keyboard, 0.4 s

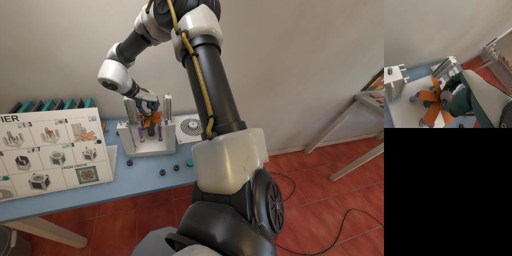R -156 425 517, 0 100 0, 75 0 67, 20, tips 13 28 124, 24 63 125, 6 63 124, -10 43 56, -22 42 51. Base. Head -64 42. Camera 610, 6 70 71, 100 -9 0

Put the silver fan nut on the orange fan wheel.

> e15 x15 thumb 1 -1 1 middle 0 0 1
